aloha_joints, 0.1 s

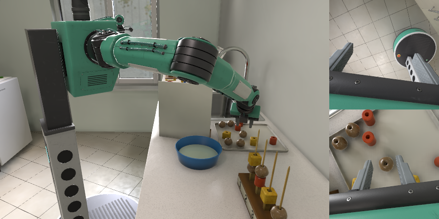R joints 101 82 -127 99 -75 32 -29, 568 -503 984, 48 31 -82, 54 -84 0, 43. L joints 128 87 -112 112 98 -104 25, 443 514 1217, 0 0 -100, 0 -100 0, 110. Torso joints 756. Base. Camera -229 -1082 1409, 51 78 -36, 84 -55 -1
[2.228, 1.517, -1.950, 1.946, 1.706, -1.815, 0.440, 1.00, 1.769, 1.438, -2.217, 1.729, -1.311, 0.553, -0.498, 0.39, 0.756, 0.000, 0.000, 0.000]

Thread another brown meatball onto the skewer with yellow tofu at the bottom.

[2.230, 1.520, -1.949, 1.950, 1.706, -1.817, 0.440, 1.00, 1.750, 1.419, -2.215, 1.711, -1.273, 0.534, -0.546, 0.39, 0.756, 0.000, 0.000, 0.000]
